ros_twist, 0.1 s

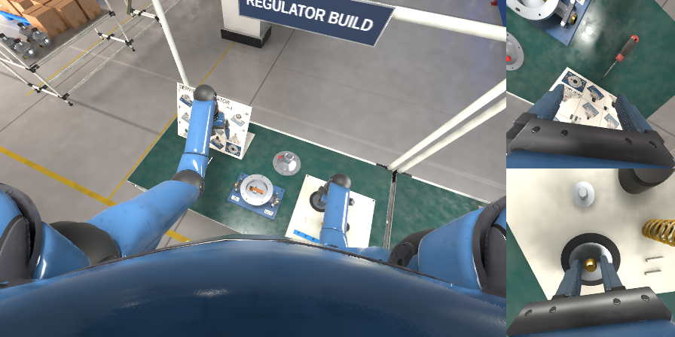R 389 -332 21, 0 0 -100, -93 38 0, 36. L 613 176 235, 0 0 -100, 0 100 0, 94. Base. Camera 93 1 942, 45 1 -89, 2 -100 0

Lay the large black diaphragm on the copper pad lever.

right_twist: {linear: {x: 0.000, y: 0.000, z: 0.000}, angular: {x: 0.00, y: 0.00, z: 0.00}}
right_gripper: {position: 0.000}
left_twist: {linear: {x: 0.000, y: 0.000, z: 0.000}, angular: {x: 0.00, y: 0.00, z: 0.00}}
left_gripper: {position: 0.094}
cmd_vel: {linear: {x: 0.000, y: 0.000}, angular: {z: 0.00}}
